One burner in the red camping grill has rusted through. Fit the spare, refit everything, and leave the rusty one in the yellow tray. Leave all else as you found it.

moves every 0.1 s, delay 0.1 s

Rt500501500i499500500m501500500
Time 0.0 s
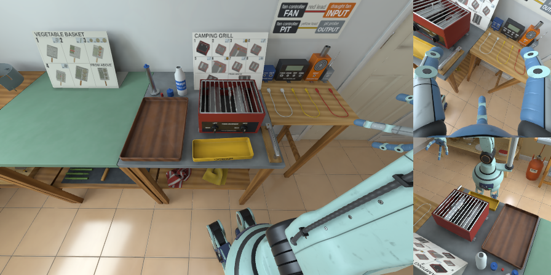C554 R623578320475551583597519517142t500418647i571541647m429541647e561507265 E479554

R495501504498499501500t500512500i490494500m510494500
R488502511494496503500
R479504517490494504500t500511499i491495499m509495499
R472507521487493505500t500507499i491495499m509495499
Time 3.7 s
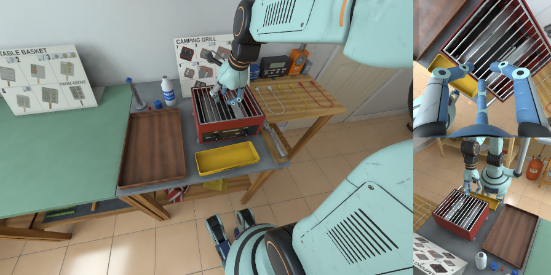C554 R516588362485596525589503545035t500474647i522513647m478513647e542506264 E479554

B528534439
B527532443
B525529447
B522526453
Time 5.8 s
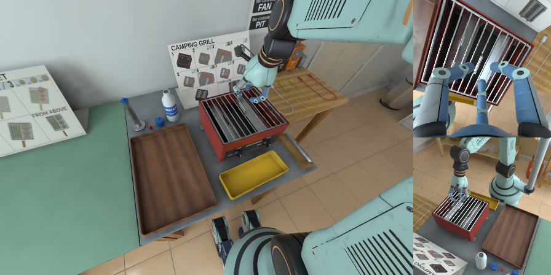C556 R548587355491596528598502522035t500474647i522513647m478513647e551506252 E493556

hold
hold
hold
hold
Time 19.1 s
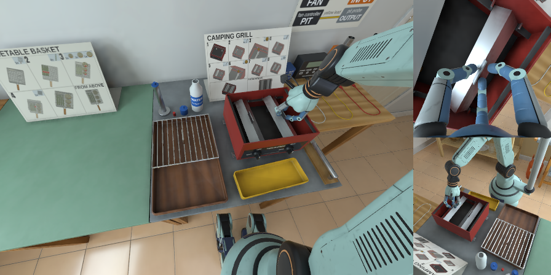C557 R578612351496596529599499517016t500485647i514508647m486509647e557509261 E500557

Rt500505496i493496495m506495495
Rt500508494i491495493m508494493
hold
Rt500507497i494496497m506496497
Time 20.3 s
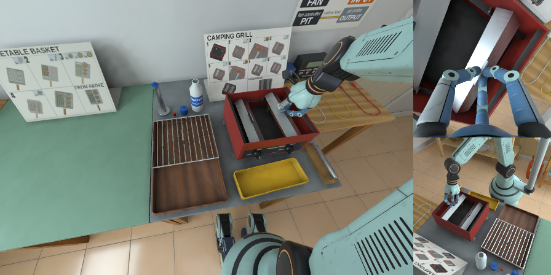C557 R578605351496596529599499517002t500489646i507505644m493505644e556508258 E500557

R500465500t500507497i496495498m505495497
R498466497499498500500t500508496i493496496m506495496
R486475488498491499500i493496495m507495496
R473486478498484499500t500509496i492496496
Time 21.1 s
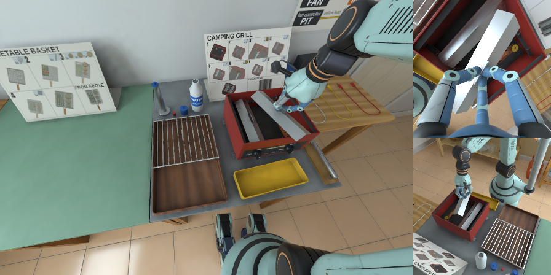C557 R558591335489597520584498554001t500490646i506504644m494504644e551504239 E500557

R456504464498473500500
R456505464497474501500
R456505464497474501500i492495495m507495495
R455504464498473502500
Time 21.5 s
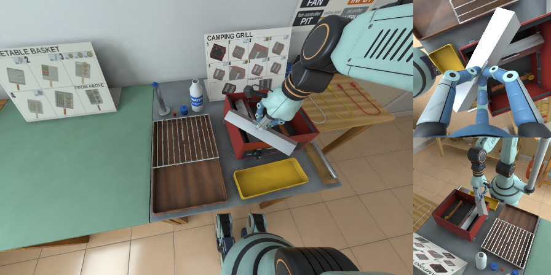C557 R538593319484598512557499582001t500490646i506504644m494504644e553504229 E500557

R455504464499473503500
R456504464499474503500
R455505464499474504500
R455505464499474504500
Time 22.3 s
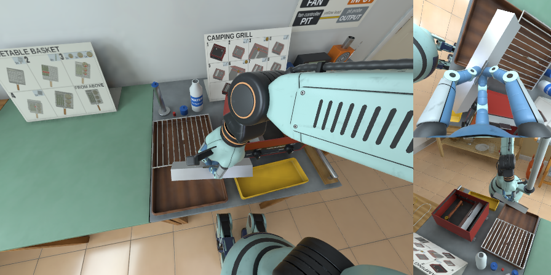C557 R500603289473596497489500599001t500490646i506504644m494504644e565505229 E500557

R471543481500493502500
R476545485
R482538488
R489525492
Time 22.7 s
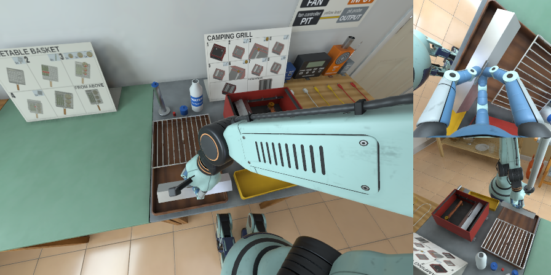C557 R489621282472596495482500598001t500490646i506504644m494504644e558505241 E500557

R495512497
R498504499
hold
hold
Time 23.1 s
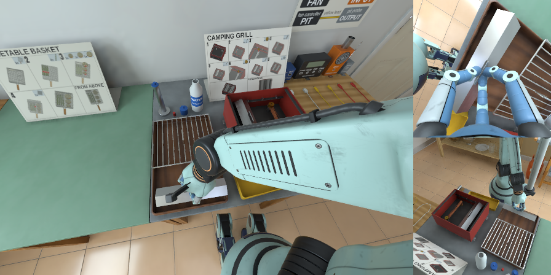C557 R488624281472596495483500598001t500490646i506504644m494504644e556505243 E500557

hold
R496507502496499500500
R492514503492498500500
R492515504493499500500
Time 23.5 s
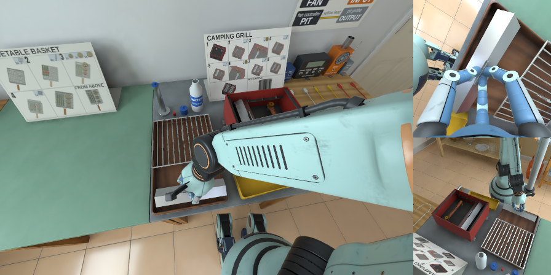C557 R486627281472595489481505598001t500490646i506504644m494504644e551506248 E500557

R497512502
R500510500
R500510499
R500510500
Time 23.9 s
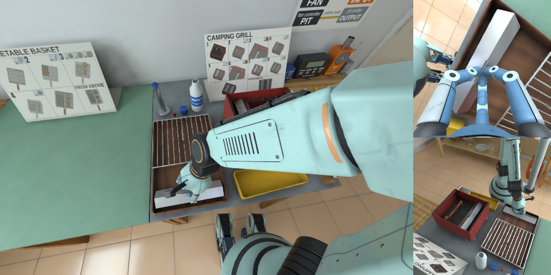C557 R485632282472595487481508598001t500490646i506504644m494504644e547507253 E500557

R500510500t500506497i494496497m506496497
R500506500t500502499i498499499m502499499
Rt500499500i501501500m499501500
Rt500497500i503502500m497502500
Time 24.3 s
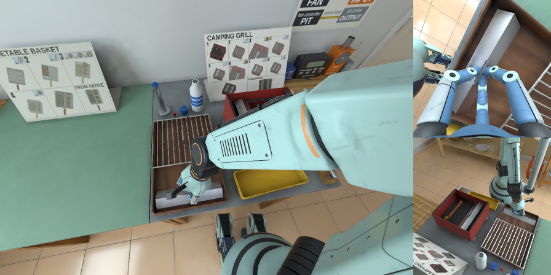C557 R485635282472595487481508598003t500489646i507505645m493505645e545507254 E500557

Rt500495500i504502500m496502500
Rt500489500i510505501m490505501
Ri510505502m490505502
Rt500494500m491504502
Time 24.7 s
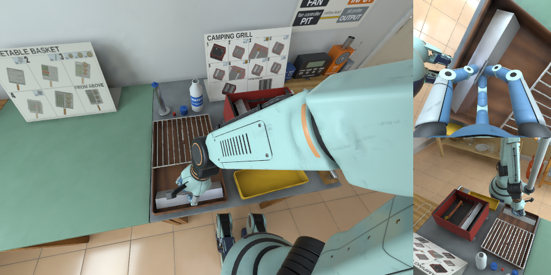C557 R485635282472595487481508598020t500479646i515509645m486509645e545507254 E500557

Ri505502501
Rm495502501
Rm495501501
Rm495501501
Rm495501501
hold
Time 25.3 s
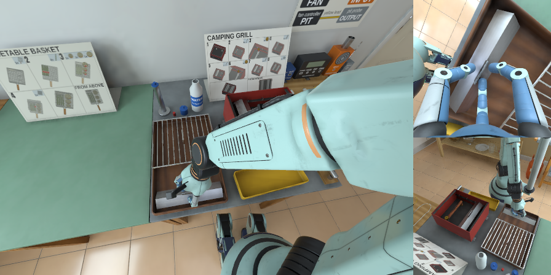C557 R485635282472595487481508598029t500477646i519511646m481512646e545507254 E500557

Rm495500502
R501498500
R505486502
R510473506
R517465513500500499500m502500499
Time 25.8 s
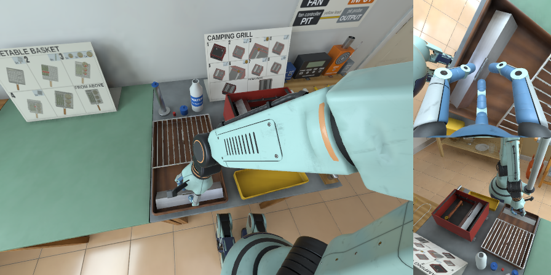C557 R487629283472595487481508598031t500477646i520511646m477512648e550506250 E500557

R523462521500501498500m503500499
R528462527501502496500
R531464531501502495500
R532465533501502495500
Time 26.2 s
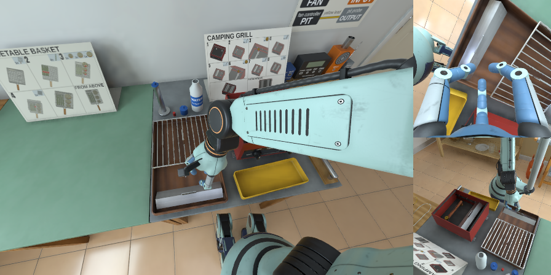C557 R499612294475596489484507598030t500477646i520511646m479512647e556504240 E500557

R533466534501502495500
R535468537502502495500
R536474538502502495500
R538480540501502495500
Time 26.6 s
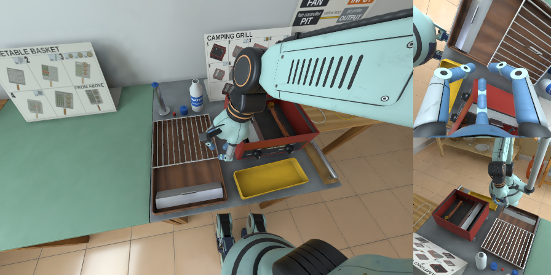C557 R514599309480598491487506599030t500477646i520511646m479512647e555504239 E500557

R540485542501502495500
R540492543502502495500
R540498544502502495500
R541502544502502495500
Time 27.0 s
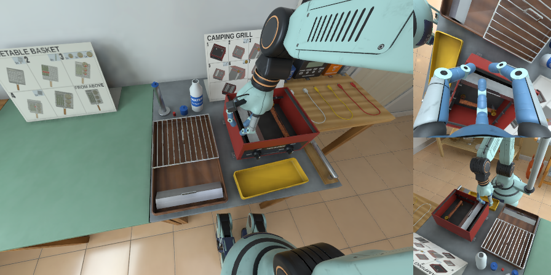C557 R532595327486599493491505599030t500477646i520511646m479512647e552506249 E500557

R540504544502502495500
R541505544502502495500
R541505544503501495500
R541505544503502496500
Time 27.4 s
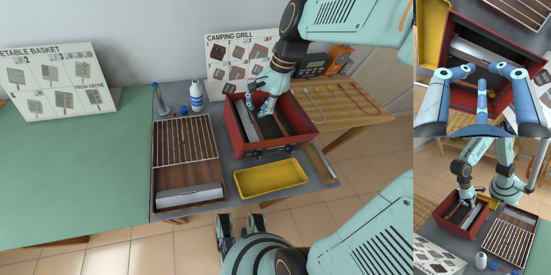C557 R550596346492600496493504600030t500477646i520511646m479512647e553510264 E500557

R541506545502502496500
R540506544502502495500
R538506541503502495500
R530504532
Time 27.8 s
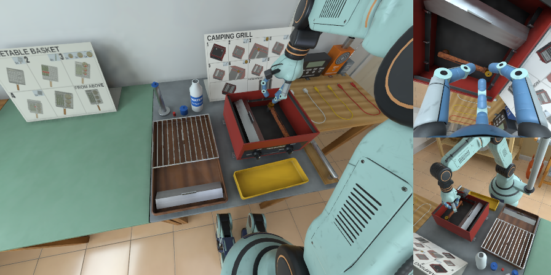C557 R567598364498600498497502600030t500477646i520511646m479512647e557519279 E500557

R521503523502501498500
R511502512
hold
hold
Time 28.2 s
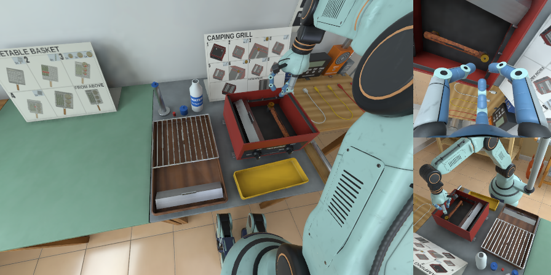C557 R573599370499600500498500600030t500477646i520511646m479512647e559522285 E500557

hold
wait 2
Rt500503501i500500501m501499501
Rt500516501i499501504m501499504
Rt500536496i495501506m499500507
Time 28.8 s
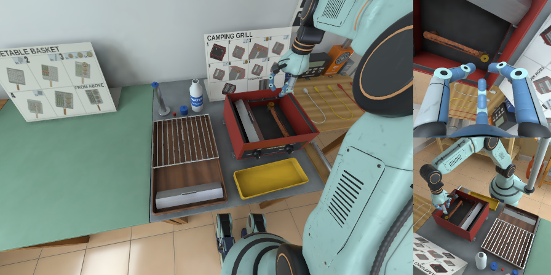C557 R573599370499600500498500600029t500479647i520511647m480512647e559522285 E500557

Rt500548486i493501507m505497507
Rt500538485
Rt500522488
Ri498499501m503498500
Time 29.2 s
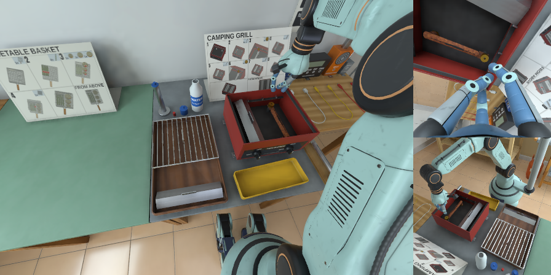C557 R573599370499600500498500600029t500526636i515513655m482510656e559522285 E500557

Rt500506495i498499500m502498500
hold
R499502500500512499500
R497504500500532499500t500501499
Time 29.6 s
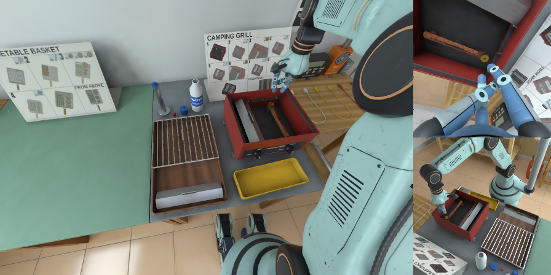C557 R573599370499600500500500600030t500533630i513512655m484508656e559522285 E500557

R496506501500547499500
R496506502500551499500
R497506503500552500500
R497506503500552500500
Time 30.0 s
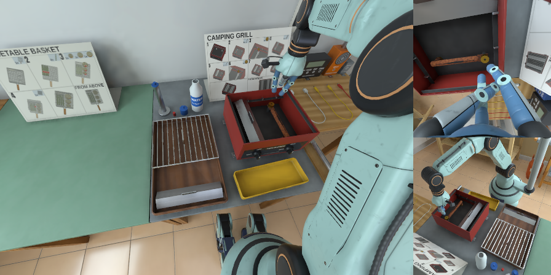C557 R572601370501600500563500577030t500534630i513512655m485508655e558523286 E500557

R498507504501552500500
R498507504501553499500
R499506504500553500500
R500506505500553500500
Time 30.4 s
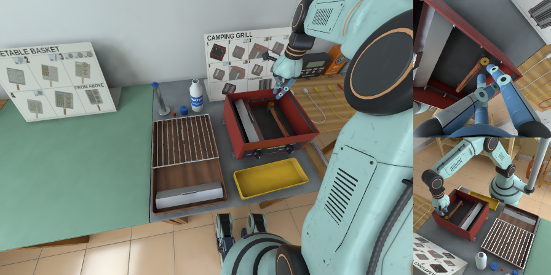C557 R571604372500600500599500510030t500534630i513512655m485508655e558524287 E500557

R501507504500552500500
R502507504500552499500
R503506504501552499500
R503506503501553499500
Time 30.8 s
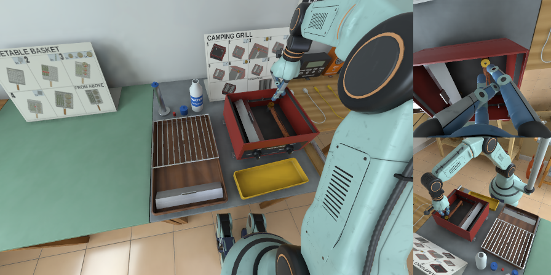C557 R571607374500600499578499437030t500534630i513512655m485508655e559526289 E500557

R504506502500553500500
R504507501500552500500
R503505501500540500500
R501502500500519500500
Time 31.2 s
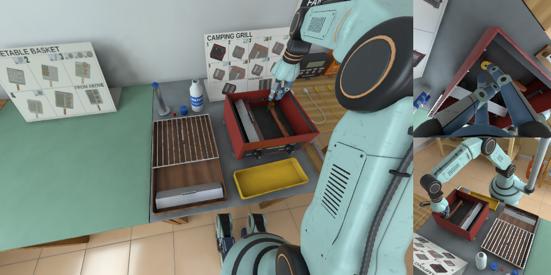C557 R573610374500600500512500401030t500534630i513512655m485508655e560527291 E500557

hold
R500500500
hold
hold
R500508499
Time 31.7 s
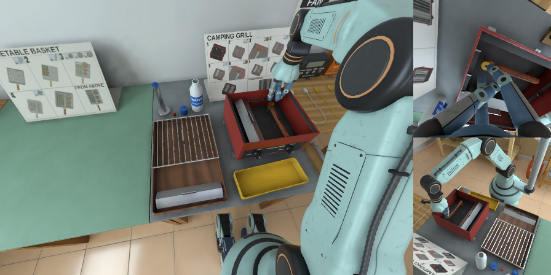C557 R573610375500600500503500400030t500534630i513512655m485508655e560527291 E500557

R501516499500501500500
R501517499
R500513500501496500500
R498507499501476500500
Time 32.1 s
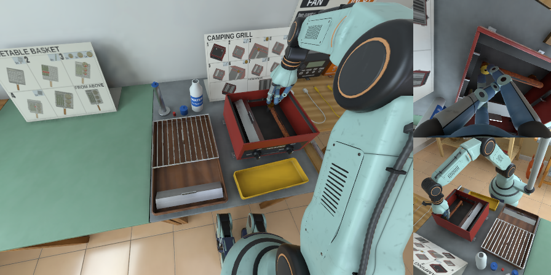C557 R573616374500600500503500400030t500534630i512512655m485508655e560528291 E500557

R496505499500456500500
R496505499499447500500i499499500m501503500
R496504498499443500500
R497504497500443500500i500498500m500505501
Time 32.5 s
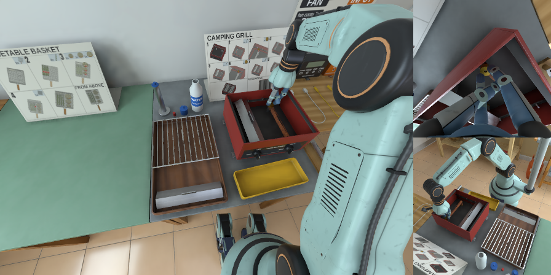C557 R572616374501600500562500422029t500534630i512513655m485505655e559527291 E500557

R497505496500444501500i501498500m500506501
R498505495499443501500
R499505495499443500500m501506500
R500505496500443500500m500507500
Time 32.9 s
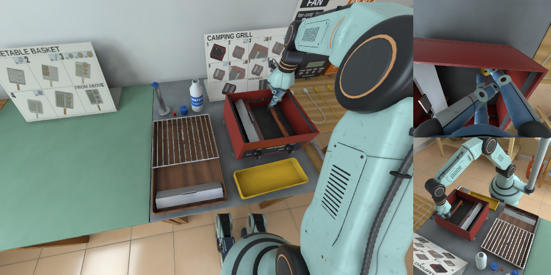C557 R571616372501600500600499494029t500534630i512513655m485505655e559526290 E500557

R502505496499443501500i500498500
R503505496499444501500
R503505496499443500500m503505500
R504505497499443500500m503505500
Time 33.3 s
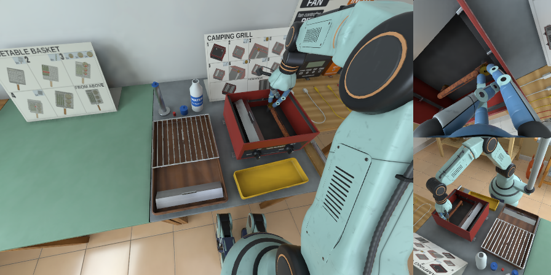C557 R572616371500600501571499570030t500534630i513512655m484507655e559524288 E500557

R505505498498443500500
R505505499498444500500
R505505500499442500500
R505505501499443500500
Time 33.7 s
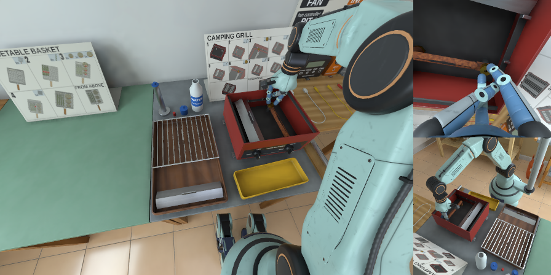C557 R573616370500600501494499600029t500534630i513512655m486508655e560524288 E500557

R505505502499444500500i499500500m502504501
R504505503499443500500
R503505504499442499500m501504501
R502505505499443499500m499505501
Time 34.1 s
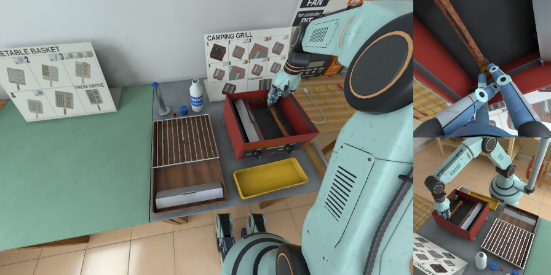C557 R575616371500600501421499562030t500534630i513513655m486508656e560525289 E500557

R501505505499444499500
R500505505499443500500m498505501
R499505505499443500500i498498500
R498505505500443500500
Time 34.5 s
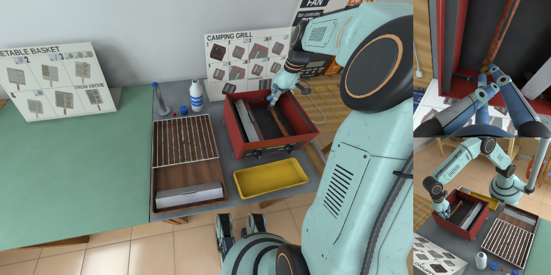C557 R576616373500600500401500483030t500534630i513513656m486509656e561527291 E500557

R497506504500443500500m497505501
R496506503500444500500i499498500
R496504503500447500500m497505501
R497496502500467500500i500498500
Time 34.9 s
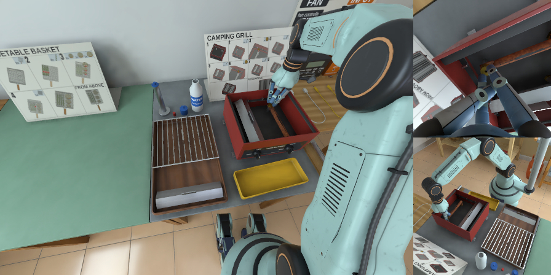C557 R575615374500600500447500416029t500534630i511512655m484509656e560528292 E500557

R499487500500488500500i502499500m497504500
R500485500i504501501m497501500
R500488500i502502500m499498500
R499494500i503503501m498498500
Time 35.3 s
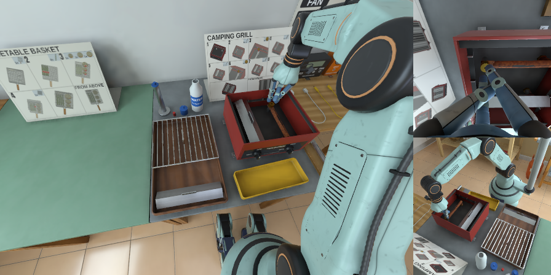C557 R574611374500600500464500407029t500534630i511510655m485511656e560527290 E500557

Ri504503501
R500500500i501501500
Rm498501500
R501501500500503500500m498501500
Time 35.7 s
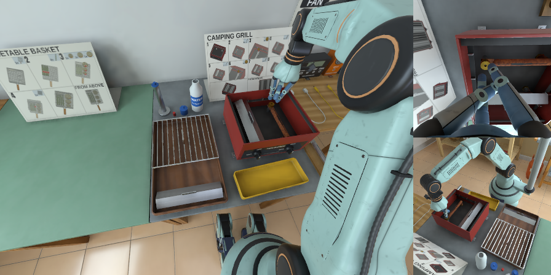C557 R574610374500600500464500407030t500534630i514513656m486508656e560527290 E500557

R502505499500523499500m498501500
R503508498500544499500
R503506497500554500500m496502501
R503503497500556500500
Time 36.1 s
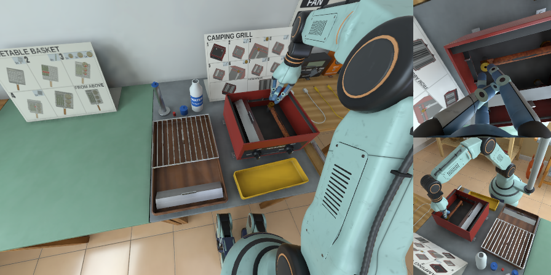C557 R575612373501600500428500431027t500534630i513512656m489506655e560527290 E500557

R502501496501557500500m496502501
R500501496501556500500m496502501
R499500495500555500500m496502501
R499501495499556500500
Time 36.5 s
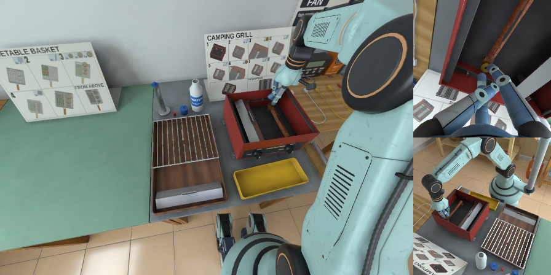C557 R576613372500600501400500509029t500534630i513512656m487507655e560525288 E500557

R499501496500556500500m497502501
R498501497500557500500m497502500
R496500497500556500500m498501500
R496501498500555500500
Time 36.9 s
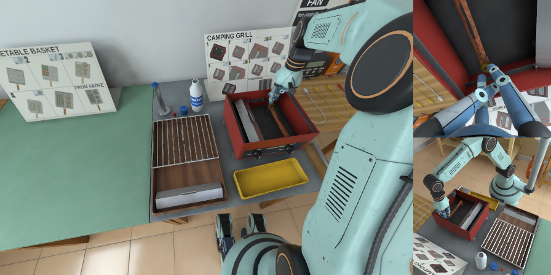C557 R575613370500600500440500580030t500534630i513512656m484508656e560524287 E500557

R496501499500556500500m498501500
R496501500500556500500
R495501500500556500500m497502501
R496501501500556500500
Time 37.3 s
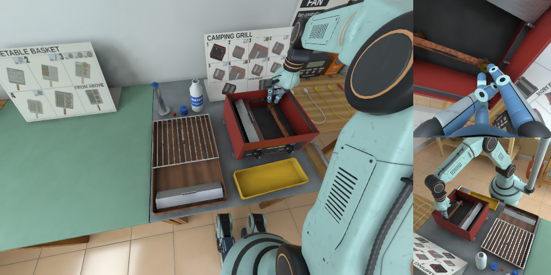C557 R573613370500600500519500598028t500534630i513512656m488506655e559524287 E500557

R497501502500556500500
R497501503500557500500m497502501
R497501504500557499500m497502500
R498500505501557499500
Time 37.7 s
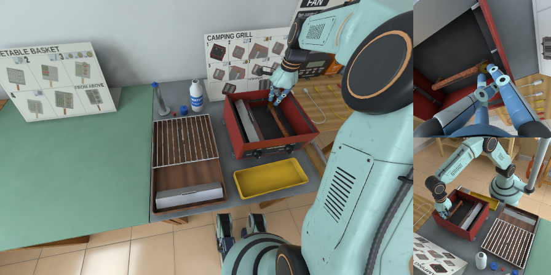C557 R571614371500600500586500551030t500534630i513512656m484508656e559525288 E500557

R499500504501555500500
R500501504501555500500m498501500
R501501505500557500500
R502501505500557500500
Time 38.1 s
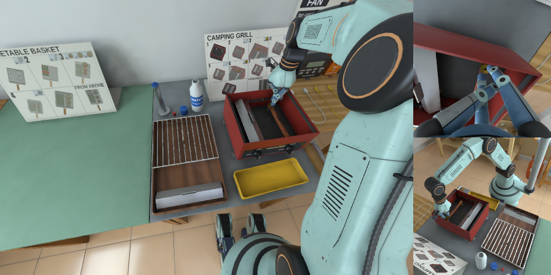C557 R571614373500600500595500470028t500534630i513512656m488507655e559526290 E500557

R503501503500556500500m496502501
R503501502500556500500
R504501502500556499500m496502501
R504501502500553499500m496502501
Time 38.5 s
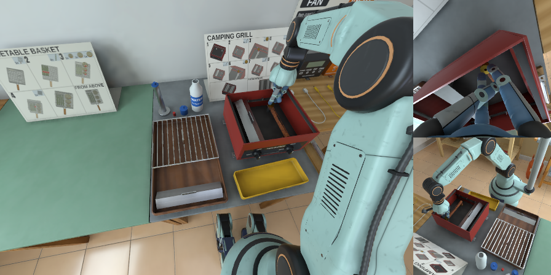C557 R572614374500600500540500408028t500534630i513512656m487507655e560527291 E500557

R503505501501532500500m498501500
R501509500501508500500m497502500
R498507499500478500500m499501500
R496505499499455500500m499502500
